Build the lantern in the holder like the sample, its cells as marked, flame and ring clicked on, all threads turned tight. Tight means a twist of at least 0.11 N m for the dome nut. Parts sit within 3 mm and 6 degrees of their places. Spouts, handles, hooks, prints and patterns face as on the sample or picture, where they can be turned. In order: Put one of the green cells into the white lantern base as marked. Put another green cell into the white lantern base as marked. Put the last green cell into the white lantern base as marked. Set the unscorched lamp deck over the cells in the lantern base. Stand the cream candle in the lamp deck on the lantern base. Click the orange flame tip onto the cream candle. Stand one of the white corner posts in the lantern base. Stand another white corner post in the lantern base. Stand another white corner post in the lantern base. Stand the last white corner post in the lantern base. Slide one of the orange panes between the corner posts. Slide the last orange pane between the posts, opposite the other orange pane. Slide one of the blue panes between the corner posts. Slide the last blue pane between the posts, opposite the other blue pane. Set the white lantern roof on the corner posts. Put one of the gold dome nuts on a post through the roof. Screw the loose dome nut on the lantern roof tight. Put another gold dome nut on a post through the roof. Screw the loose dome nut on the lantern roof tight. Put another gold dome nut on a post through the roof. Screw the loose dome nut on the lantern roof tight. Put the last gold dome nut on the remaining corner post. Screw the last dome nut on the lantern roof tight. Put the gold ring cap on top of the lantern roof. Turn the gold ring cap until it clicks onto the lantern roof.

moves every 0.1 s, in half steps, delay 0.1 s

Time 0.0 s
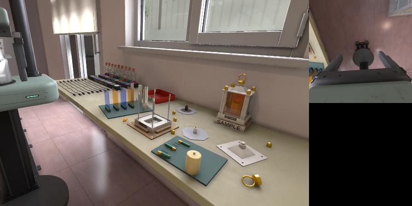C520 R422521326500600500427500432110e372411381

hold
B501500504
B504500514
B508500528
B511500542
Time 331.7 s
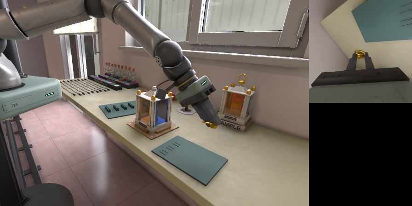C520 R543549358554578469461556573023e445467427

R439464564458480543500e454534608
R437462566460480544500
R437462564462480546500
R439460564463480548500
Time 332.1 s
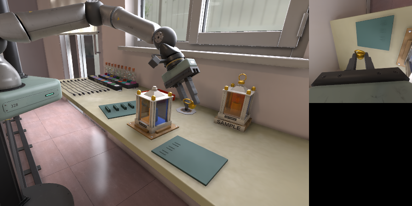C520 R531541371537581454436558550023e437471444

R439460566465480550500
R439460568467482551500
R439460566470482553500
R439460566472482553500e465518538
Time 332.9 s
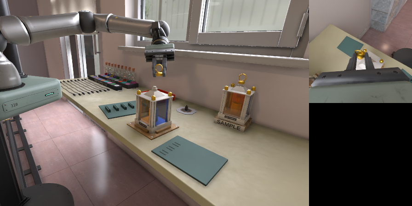C520 R504526399497566425401505509023e419479465

R490544512496498511500
R497538505
R498522500
hold
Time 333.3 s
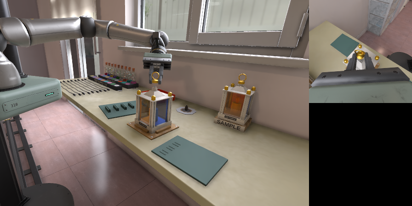C520 R503533401494564424400500508023e419484466

hold
hold
R500506502
R500512502
R502514500
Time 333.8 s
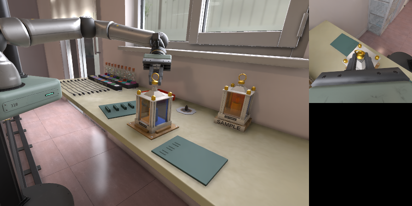C520 R502534401494564424400500508023e419484466

R502512500
R500510500
R500506500
hold
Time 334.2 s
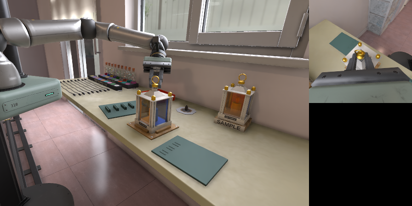C520 R503537401494564424400501508023e419485466

hold
R500504500502500502514
hold
hold
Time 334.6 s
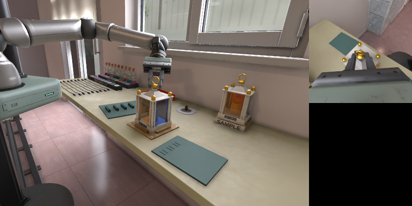C520 R503537401494565424400500508037e420485466

R500500500
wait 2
R500484500
R500464500
R500438500500498500500
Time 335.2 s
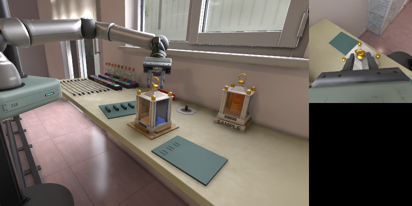C520 R503535401494565424400500508037e419483466

R500422500500498502500
R498428500507494507500
R500448498514486514483e497444482
R500474498523478521500e498440476
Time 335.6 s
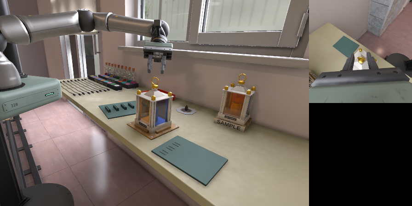C520 R503521401494566425400497505037e418475464

R500496500530470526500e501436469
R500504498534466527500
R502508500534462525500
R502508500534460523500
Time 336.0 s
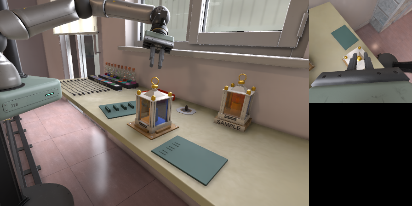C520 R503518401495580440404480482020e418461458

R500508502534458521500
R500508500535458517500
R500508500535456515500
R500506500534454513500
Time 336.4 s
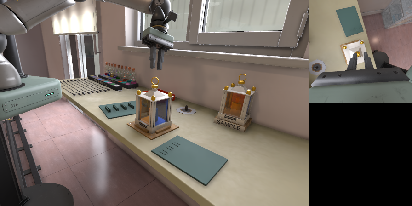C520 R503521401497593464422476443020e420444443

R498504502534454509500e504456443
R500504500533454505500
R500506502531456503500
R500514500527462502500
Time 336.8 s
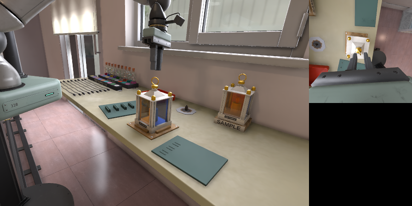C520 R503521401499599485445487418020e420437433

R500522502518472501500
R500518500510486500500
hold
hold
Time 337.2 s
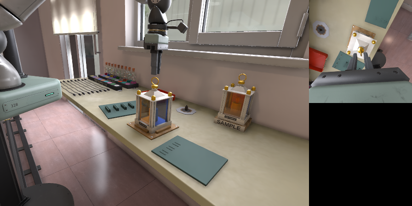C520 R503525401500600500464500407020e422433425

hold
R500514500500508500500
R500528500500514500500
R500536500
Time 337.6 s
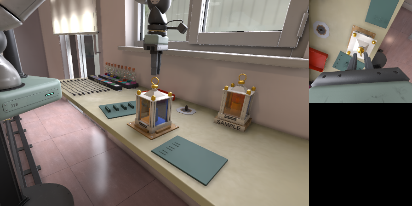C520 R503527401500600500460500408020e423435425

R498534500
R500528500
R500518500
hold
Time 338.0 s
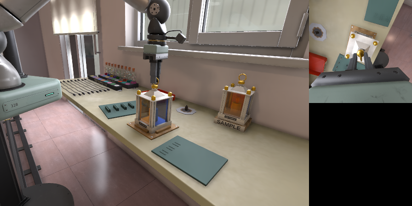C520 R503534401500600500458500409020e425437426

hold
R500500500500500500480
hold
hold
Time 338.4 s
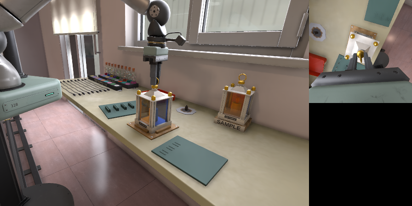C520 R503534401500600500458500409003e425437426

hold
hold
hold
R500500500500512500500
R500500500500526500500
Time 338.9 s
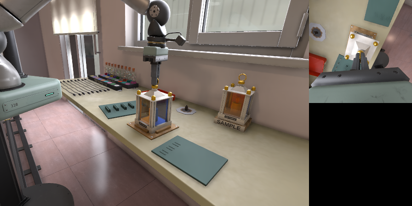C520 R503534401500600500457500410004e425437426

R500500500500542500500e501512520
R500500500500554500500
R500502502500544500500
R500504500500524500500
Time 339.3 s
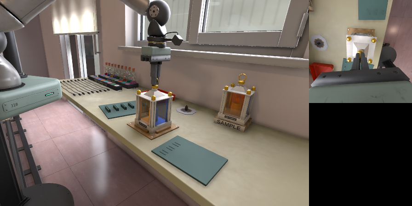C520 R503534401500600500433500426003e425439429

hold
R500504500500502500500
hold
hold
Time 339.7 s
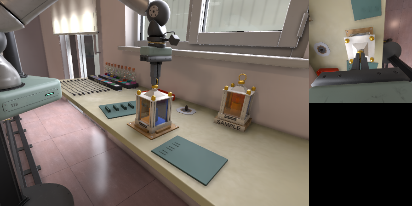C520 R503534401500600500425500434003e425439430

R500510500
R500516500
R500520500
R500526500
R500532500
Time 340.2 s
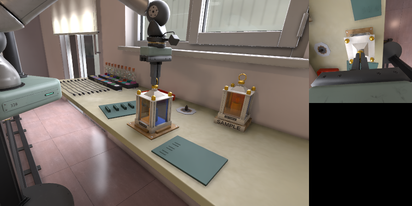C520 R503534401500600500425500434003e425439430

R500536502
hold
hold
R500528502
R500518502
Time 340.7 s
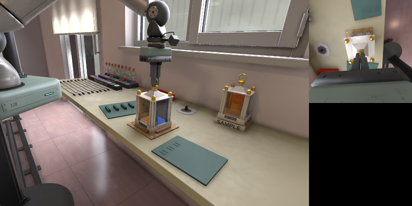C520 R503535401500600500425500434004e426440430

R500510500
R500502500
R500496500
R500494502
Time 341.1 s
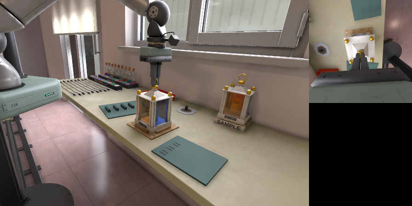C520 R503535401500600500425500434004e425439430

R500492500
R500490500
hold
R500494500
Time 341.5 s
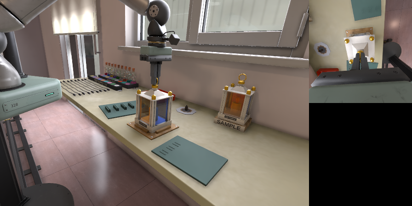C520 R503534401500600500425500434003e425439430

hold
hold
hold
R500500500
R500504500
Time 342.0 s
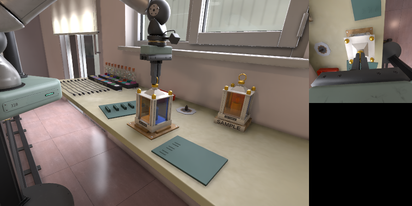C520 R503534401500600500425500434003e425439430

R500504500
R500502500
R498500500
R498500500500500500517
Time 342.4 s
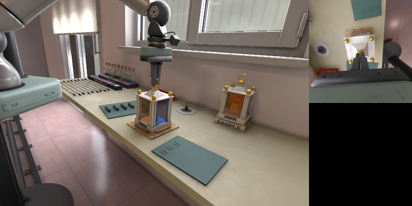C520 R503535401500600500425500434003e425439430

R500500502
hold
hold
hold
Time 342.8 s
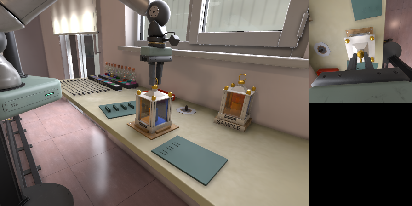C520 R503535401500600500425500434020e425439430

hold
R500486500
R500468500e488492502
R496442499e480482499
R490426500500500500540e471470494
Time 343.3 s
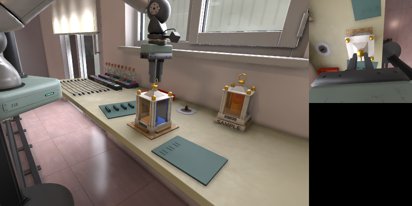C520 R503531401500600500425500434020e424438430

R471432498
R449452498
R426472495
R412486493
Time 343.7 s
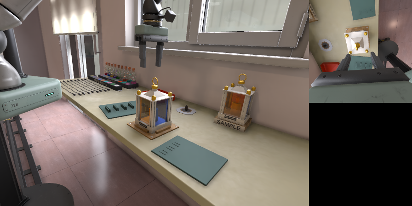C520 R494517400500600500425500434060e411427428

R418502494e436460493
R434510494e453474495
R463510497
hold
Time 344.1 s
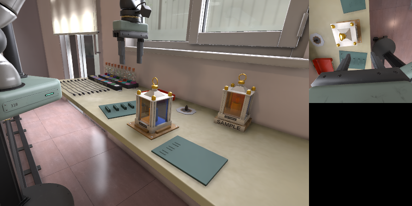C520 R479517399500600500425500434060e401421427

R500500500
hold
hold
hold
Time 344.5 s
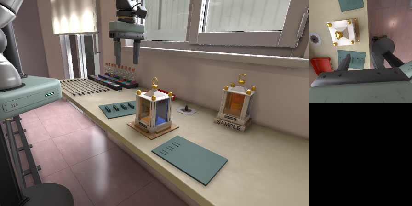C520 R478517399500600500425500434060e400420426

hold
hold
hold
hold
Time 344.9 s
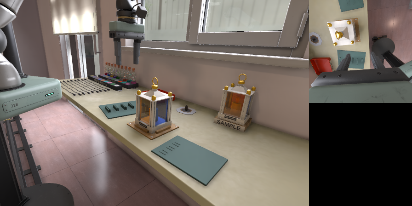C520 R478517399500600500425500434060e400420426

hold
hold
hold
hold
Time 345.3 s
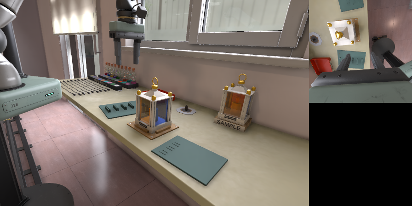C520 R478517399500600500425500434060e400420426

done
